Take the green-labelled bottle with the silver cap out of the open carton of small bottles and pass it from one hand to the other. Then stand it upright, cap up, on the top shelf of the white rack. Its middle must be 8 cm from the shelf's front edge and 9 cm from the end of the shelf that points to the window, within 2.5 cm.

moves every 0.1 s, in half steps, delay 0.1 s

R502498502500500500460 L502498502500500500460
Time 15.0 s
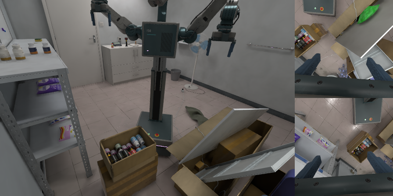C528 R419506537500600500599500483110e393464623 L606539463500600500599500483110e640436531

R505502493499502494500 L502502502500500502460
R508508479498508486500 L503506505499498504460
R516518454499516471500 L507516505499498508500
R525530429500524455500 L509526508498496512468
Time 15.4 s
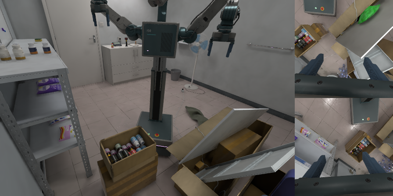C528 R420508534507600500598493479070e391465620 L606540463498600500599502484074e643437531

R534540409503532440500 L513538508497494516500
R540546397504540430500 L512548510498494520500
R541548396507544426500 L510554514498492522500
R540550397507546426500 L507558517498492524500
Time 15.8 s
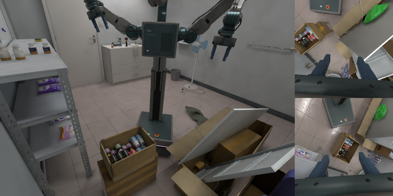C528 R426515518542591497583460460070e382472608 L608548464488599499598512487063e658449532

R537550403509548426500 L505558519498492524500
R535548407511550427500 L503558519500494524500
R530546410513550427500 L499558516500494524500
R524546413515552427500 L496558513500494522500
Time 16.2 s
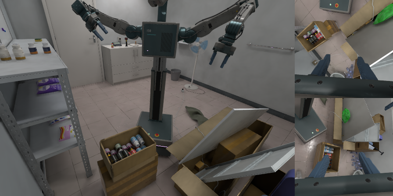C528 R431524502573566486546436439070e374487598 L609558467474597497596526491063e675471534

R519546416517552428500 L494558511500494522500
R512546421516552430500 L492556511500494520500
R507544428518550434500 L490552508499494518500
R503538438517546440500 L488548508499494516500
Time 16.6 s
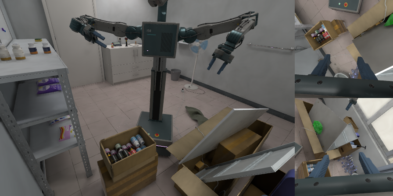C528 R434532486588532465494435425070e369507595 L607569468461592496592538494063e685495537

R498536445516544444500e493616503 L489544506500494514500
R493538446518546442500e499622506 L487546504500494514500
R487544445521548439500 L486550502500494514500e502542498
R479550444523552437500 L480554498502494514500
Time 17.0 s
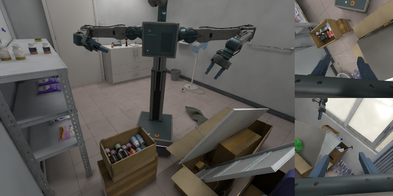C528 R433538478584511447460449424070e369526596 L605576468455589495589545497063e688512539

R473552446524554435500 L478556496502492514500
R468556452526554435500 L475556492502492514500
R465562455526554434500 L472556489502490514500
R465564459528552434500 L470558487502490513500
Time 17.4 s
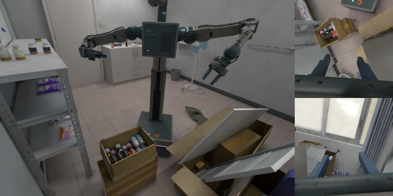C528 R428548469565492424425481437070e373548599 L601585467448585494585553501063e683495529

R464566463528552434500 L469558482502488511500
R465566469529550438500 L469558480503488509500
R466568476527546442500 L471552481503490507500
R471556483522538453500 L480538486
